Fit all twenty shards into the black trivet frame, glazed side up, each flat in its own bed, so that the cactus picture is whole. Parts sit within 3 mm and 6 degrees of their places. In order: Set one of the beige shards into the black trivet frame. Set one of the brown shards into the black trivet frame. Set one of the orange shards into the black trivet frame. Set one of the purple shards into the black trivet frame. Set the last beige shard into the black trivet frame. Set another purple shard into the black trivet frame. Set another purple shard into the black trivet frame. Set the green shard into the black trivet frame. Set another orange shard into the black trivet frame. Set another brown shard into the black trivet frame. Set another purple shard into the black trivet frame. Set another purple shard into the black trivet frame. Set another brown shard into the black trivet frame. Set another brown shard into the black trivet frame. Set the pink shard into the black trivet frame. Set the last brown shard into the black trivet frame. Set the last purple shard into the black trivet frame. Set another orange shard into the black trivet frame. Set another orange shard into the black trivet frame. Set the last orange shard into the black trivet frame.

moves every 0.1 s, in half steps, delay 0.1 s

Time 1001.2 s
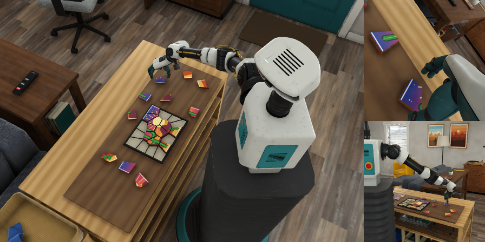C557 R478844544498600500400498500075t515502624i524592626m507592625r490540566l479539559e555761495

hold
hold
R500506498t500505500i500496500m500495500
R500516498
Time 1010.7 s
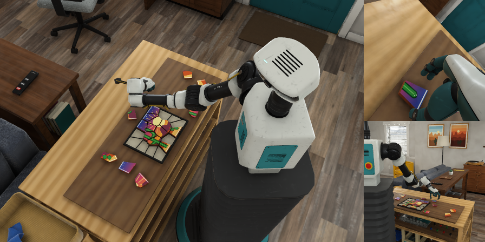C557 R458844514501600502532498595065t515507624i524587626m506587625r490541566l478540559e521778455

hold
hold
R502506498t500505500i500496500m500495500
R502518498
R503524496i500496500m500495500
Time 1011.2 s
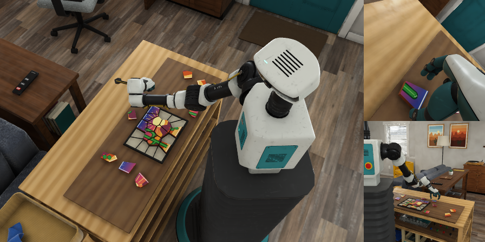C557 R458845515501600502532497595063t515508625i524586626m506586625r490541566l478540559e521777455

R501522496t500504500i500495500m500495500
R502516498t500504500i500495500m500495500
R502508498t500504500i500495500m500495500
Rt500504500i500495500m500495500
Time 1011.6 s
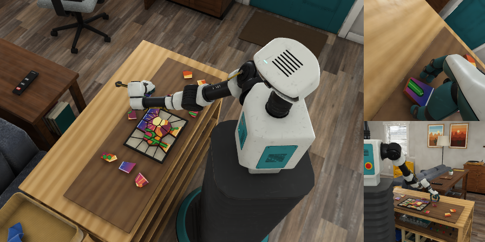C557 R458851514501600502532497595051t515513625i524580626m506579625r490541566l478540559e518775454

Rt500504500i500495500m500495500
Rt500504500i500495500m500495500
Rt500504500i500494500m500495500
Rt500499500i500494500m500499500
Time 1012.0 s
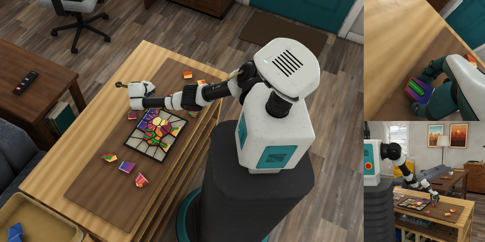C557 R458851514501600502532497595041t515517625i524574626m506574625r490541566l478540559e517775454

Rt500499500i500494500
Rt500504499i500499499m500498499
Rt501511499i499498499m500495499r500500499l501500499
Rt501515498i499497499m500494499r500500497l501500497
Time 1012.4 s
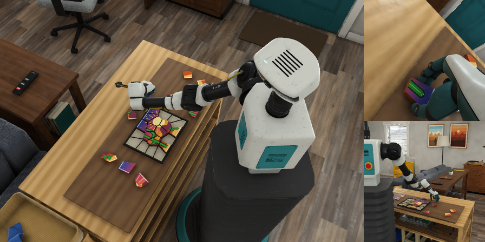C557 R458851514501600502532497595039t515517625i524569626m506572625r490541566l478540559e517775454

R502496498i499495499m500494498
Ri500494499m500493498r500500497
Rr500500497l501501498
R502488498l501501498
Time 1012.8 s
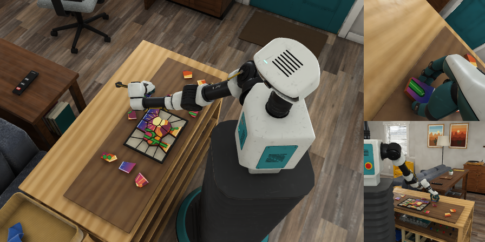C557 R458851514501600502532497595036t515519625i524570625m506572625r490541562l479540556e517775454

R502476498i499494499r500500497l500500498
R502458498500498500500l500500498
R501442496500496500500r500501497l500500498
R502444488498486500500
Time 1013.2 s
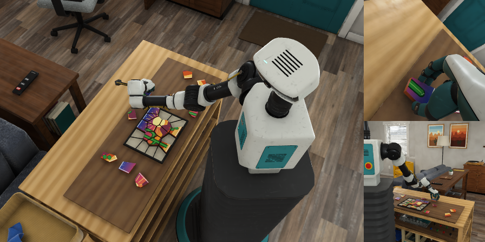C557 R458847514501600502532497595036t515519625i524570626m507572625r491540559l479540554e520777455

R501456480498474500500
R500476474498460500500r499501498l500501499
R497488467496450499500
R498494463496444499500
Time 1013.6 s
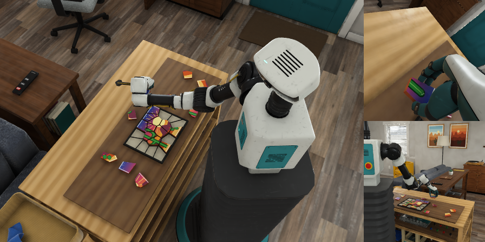C557 R458839510501600501509499600036t515519625i524570626m507572625r490542557l479541552e530782457

R498496461496440499500
R498496461496440499500
R497496459496440499500
R496496461496442499500
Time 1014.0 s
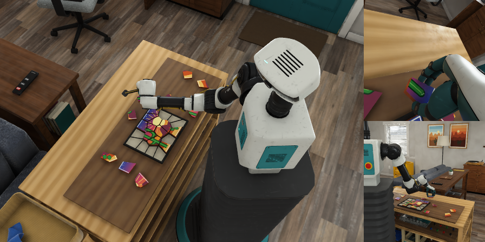C557 R457838502502600499466502594036t515519625i524570626m507572625r490542556l478541551e542787458

R496498461496442497500
R496498461496442497500
R496496461498440498500
R496496461498440498500
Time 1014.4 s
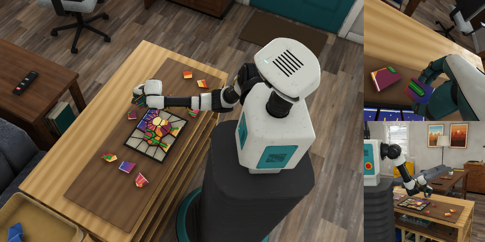C557 R456838494505600498429505571036t515519625i524570626m507572625r490542556l478541551e550788460

R497496459499440496500
R495496459499442496500
R496498461499440496500
R496496461498440498500
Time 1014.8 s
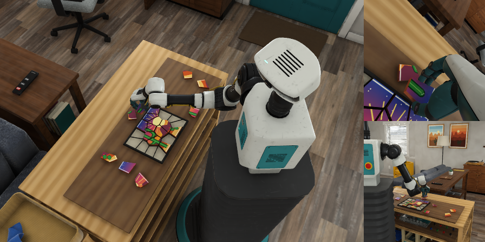C557 R456838485509600501406508533036t515519625i524570626m507572625r490542556l478541551e553788462

R496496461500442498500
R497496459501440496500
R497496459501440496500
R497496459501440496500
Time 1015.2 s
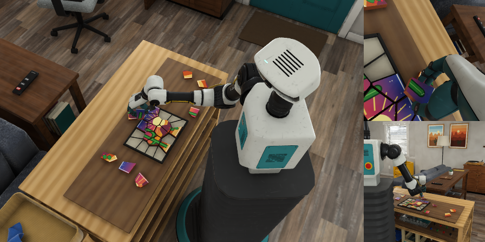C557 R455838477510599505401510490036t515519625i524570626m507572625r490542556l478541551e553787464

R497496459501440496500
R497496459503440496500
R497496459502442498500
R497498459502442498500
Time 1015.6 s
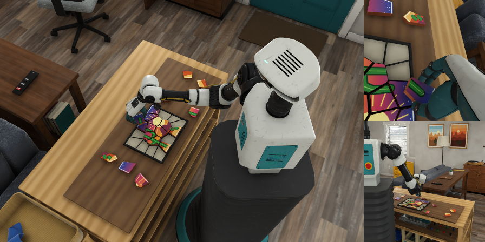C557 R454838470509599510413513453036t515519625i524570626m507572625r490542556l478541551e547786463

R499498459502440498500
R499496459504440499500
R498500461504442499500
R497508467502450498500
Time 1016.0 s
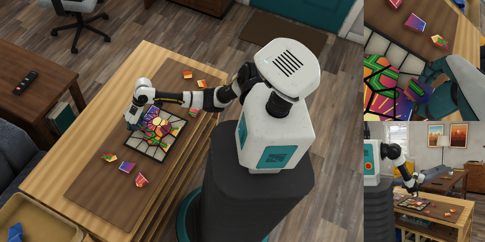C557 R453838461504599516445516418036t515519625i524570626m507572625r490542556l478541551e540786459

R499516471502460498500
R501518480502474500500
R502512490502488500500
R501504496500496500500
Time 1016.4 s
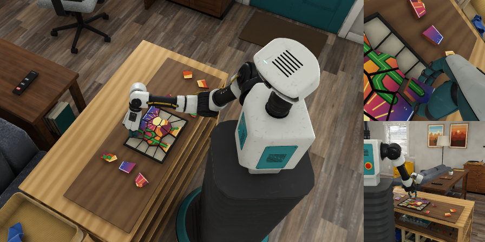C557 R453842456500598518468517407036t515519625i524570626m507572625r490542556l478541551e534785453

hold
R502496498
hold
hold
R500500498501500496500
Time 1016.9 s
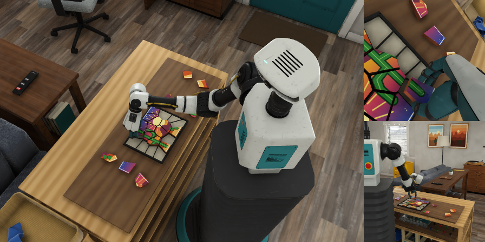C557 R453843456500598518469517406036t515519625i524570626m507572625r490542556l478541551e534785453

R498502498499502492500
R497508495499502492500
R499512496499502492500
R501514496
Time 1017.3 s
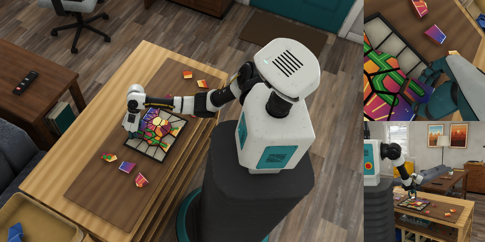C557 R452845456505598518469518407036t515519625i524570626m507572625r490542556l478541551e531784452

R502514498
R504510499
R502504498
hold
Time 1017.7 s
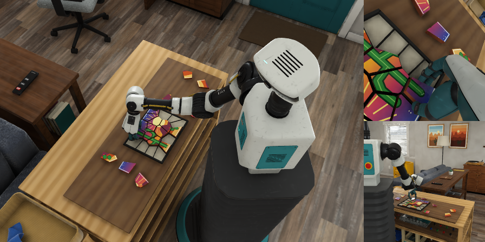C557 R452848456507598517469519407036t515519625i524570626m507572625r490542556l478541551e529784451

R500498498
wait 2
Rt500510498i500496499m499495498r500501500
Rt500503500i500499500m500498500
Rt500499500i500501500m500501500r500499500
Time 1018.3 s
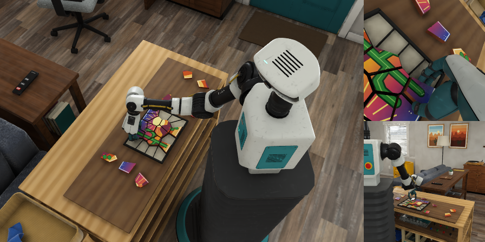C557 R452849455507598517469519407037t515519625i524570626m506572625r490542556l478541551e529784450

R502494498t500497500i500503500m500503500r500499500
R502488498t500495500i500505500m500505500
R502480498t500486500i500516500m500514500r500499502l500499501
R501466496t500490500m500512500r500499506l500498505
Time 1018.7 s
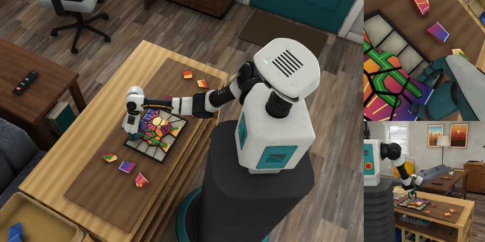C557 R452847456507598517469519407045t515515625i524574626m506576626r490541557l478541551e529784451

R495456491498502500500t500495500i500509500l500499504
R479462478496508501500l500499503
R460476463493514503500r500500502l500500502
R437486441489520504500r500500502
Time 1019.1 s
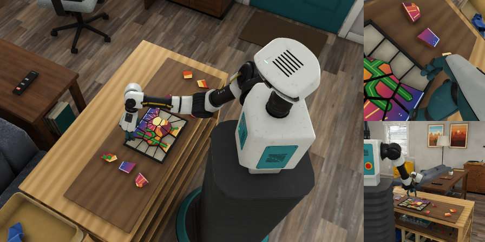C557 R449840452506599515465516408064t515507625i524586626m506587625r490540562l478539556e528783451

R422494424487526506500r500500502l501500502
R413496414486530510500r500500502
R415500417488530510500r500500502l501500502
R423508426488526510500
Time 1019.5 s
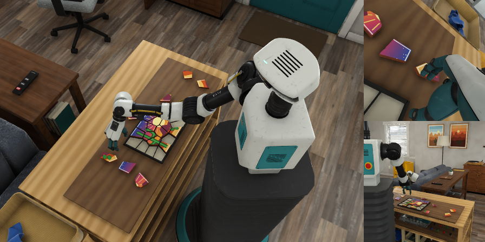C557 R432840436504600504447506415064t515507625i524586626m506587625r490540565l479539558e518779441

R439518439490520511500
R462518461495514507500
R483512481497508504500
R495506493
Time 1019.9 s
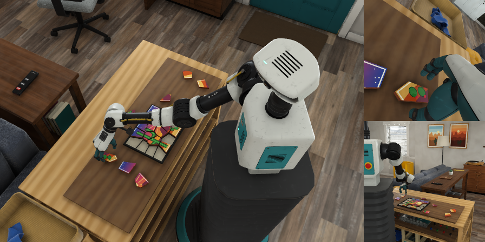C557 R420843425500600498437498423064t515507625i524586626m506587625r490540566l479539559e509773433

hold
hold
hold
R502508498t500503500i500497500m500495500
R502518498
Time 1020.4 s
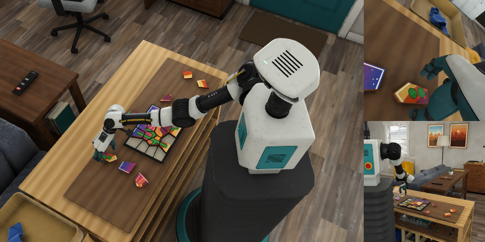C557 R420844425499600498436498423064t515507625i524586626m506587625r490540566l479539559e508772433

R502524500502500502500i500497500m500495500
R502522500t500503500i500496500m500495500
R502518498m500495500
R500506498t500503500i500496500m500495500
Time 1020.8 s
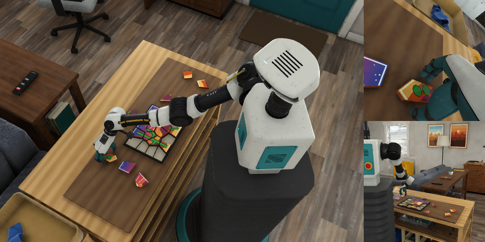C557 R420850425498600498436498423056t515510625i524582626m506581626r490540566l479539559e505768433

R502500498t500504500i500495500m500495500
Ri500494500m500495500
R504496499t500504500i500494500m500494500
Rt500505500i500493500m500494500
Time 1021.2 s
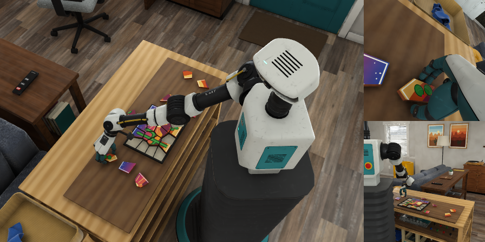C557 R419851425498600498436498423046t515514625i524576626m506575626r490540566l479539559e502766433

Ri500493500m500494500
Rt500505500i500493500m500494500
Rt500501499i500493499m500500499
Ri500493499
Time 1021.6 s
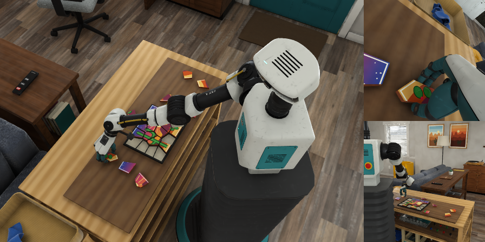C557 R420851425498600498436498423036t515517625i524568626m506569626r490540566l479539559e503766433

Rt500506499i499498499m500496499
Rt501512499i499497499m500494499r500500499l500500499
Rt501516498i499496499m500493499r500500497l500500497
Ri499494499m500493498
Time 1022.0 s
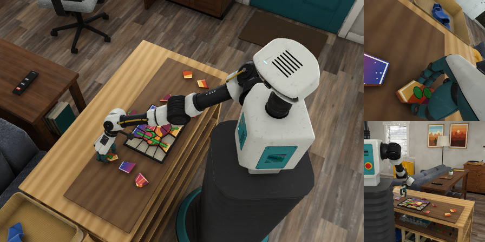C557 R420851425498600498436498423034t515517624i524566625m506568626r490540566l479539559e503766433

Rr500500497l501500497
R503488496i499493498r500500497l501501498
R502478498l501501498
R504458499r500500497l500500498
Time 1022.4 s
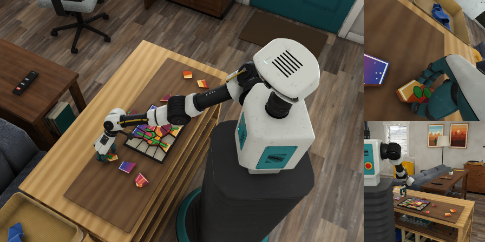C557 R420851425498600498436498423033t515519625i524566626m507568626r490540562l479540556e504767433

R512442502500498500500
R528444513498494500500r500501497l500500498
R548456526498488500500
R574476541496482501500
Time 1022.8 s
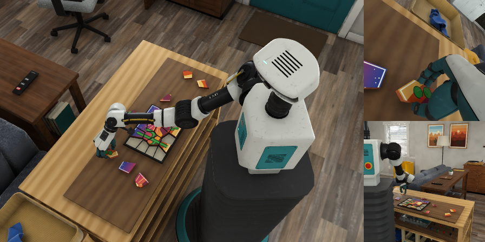C557 R422841426498600498438497422033t515518625i524566626m507568626r490540559l479540553e512776434

R593490550494478501500r500501498l500501499
R604498556494474501500
R606498558494472501500
R608498559494472501500m499493497r499501499l500501499
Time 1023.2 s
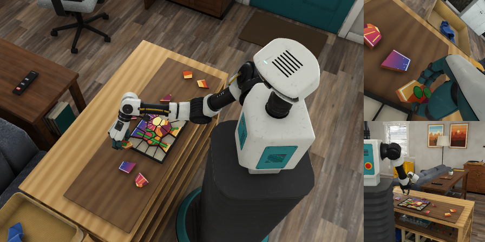C557 R440838436497600495450494413033t515518625i524566626m507568626r490542556l478541552e528785446

R606498558494474501500
R608498559494474499500
R607498561494472499500
R605498560494472499500
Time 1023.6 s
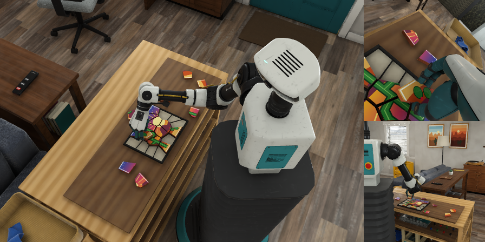C557 R463838449498600491468490406033t515518625i524565625m506567625r490543556l478542551e546785464

R605498560492474499500
R605500560492474499500
R600502557494474499500
R587510549494478499500
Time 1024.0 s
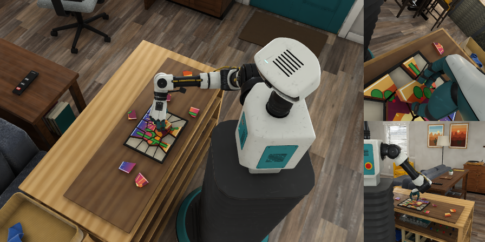C557 R486838462500599486488486402033t515518625i524565625m506567625r490543556l478542551e562776483

R570518540496482499500
R546520526498488498500
R522514514498494498500
R506506503
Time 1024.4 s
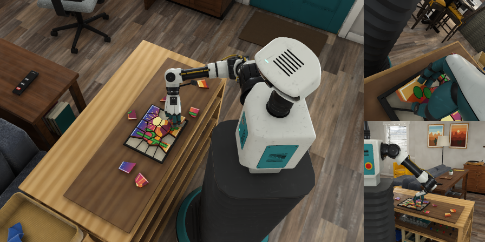C557 R501841470502599484501484401033t515518625i524565625m506567625r490543556l478542551e568768490

R500500500
hold
hold
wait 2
R498498498
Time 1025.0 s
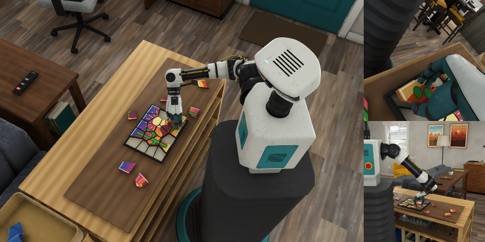C557 R502843471504598483502483402033t515518625i524565625m506567625r490543556l478542551e568769490

hold
R498498498
hold
Rt499514498i499494499
hold
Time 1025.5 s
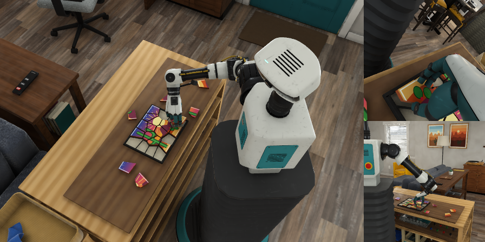C557 R502843471504598483502483402033t515518625i524565625m506567625r490543556l478542551e568769490

R500498498502498502500
R500502498501498504500
R500506498501498504500
R501512496501498504500
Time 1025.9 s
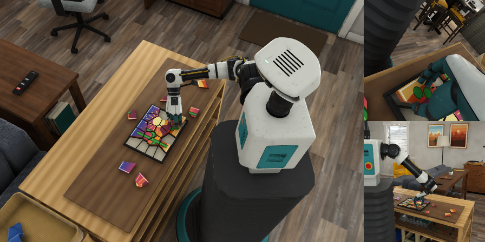C557 R502844471502599483503483401033t514518625i523565626m506567625r490543556l478542551e568769490

R501514496501498504500
R500512498
R498508500
R498504498
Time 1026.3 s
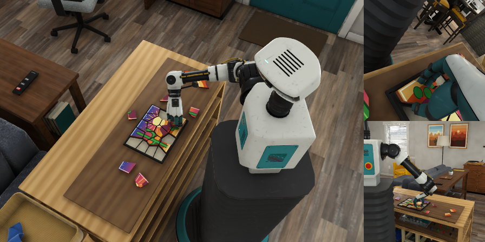C557 R502847471500599484505484401033t514518625i523565626m506567625r490543556l478542551e568771488

hold
R500498498
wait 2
R500498498500502500500
hold
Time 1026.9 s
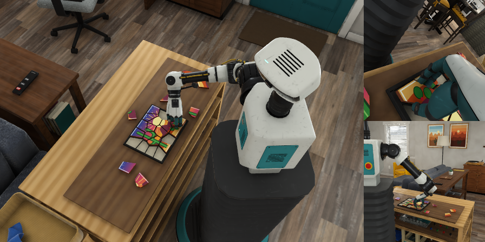C557 R502848471500599484505484401033t514518625i523565626m506567625r490543556l478542551e568772487

R501498496500502498500
hold
hold
hold
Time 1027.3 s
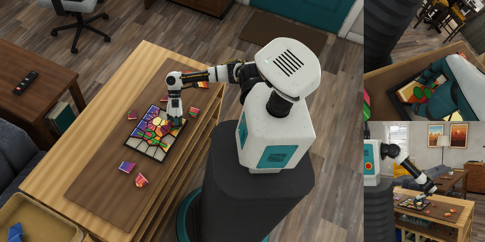C557 R502848471500599484503484401033t514518625i523565626m506567625r490543556l478542551e568772487

Rt501507499i500498499m500496499
Rt501500500i500501500m500499500
Rt500498500i500502500m500502500
R500496498t500497500i500505500m500505500
R500490498t500492499i500517500m500512500r500499502l500499501
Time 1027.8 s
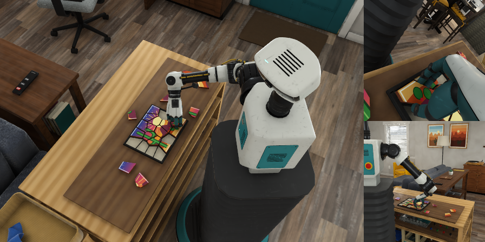C557 R502848471500599484503484401035t515516625i523565625m506568625r490543556l478542551e568772487

R500480498t500484499i500528499m500518500r500498506l501497503
R498466500500502500500t500491500i500518500l500499504
R494456501500504500500t500498500i500507500r500499503l500499503
R484464501500514500500i500499500r500500505l501499505
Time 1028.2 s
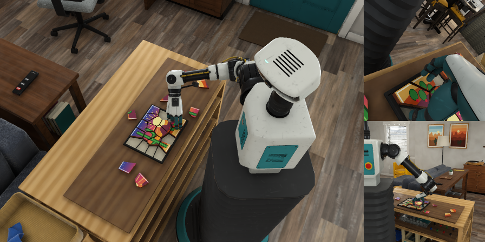C557 R502846471500599484503484401065t514505624i523586625m506583625r490541559l478540553e569769490

R471478503500524500500i500498500
R456488507502538500500t501501500l501500504
R447494511502548500500
R447498513502554500500r500500501l500500501
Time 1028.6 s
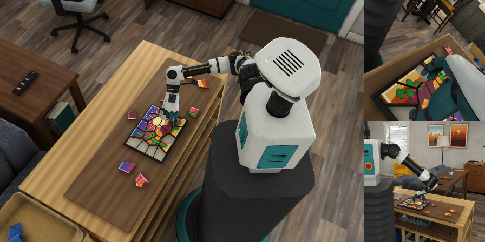C557 R498839472498599484490484402067t514506624i523588625m506587625r490540565l479539558e570764494

R447498513504558501500
R451498514504558499500
R457498517502556498500
R461498518502558500500
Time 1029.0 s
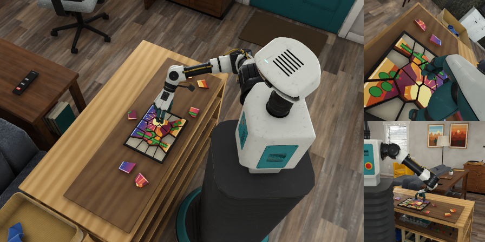C557 R485839476493599489447487416066t515506624i523588625m506587625r490540566l479539560e571763494

R464498518504558501500
R470498519502558498500
R474498522502558498500
R478498523502558498500
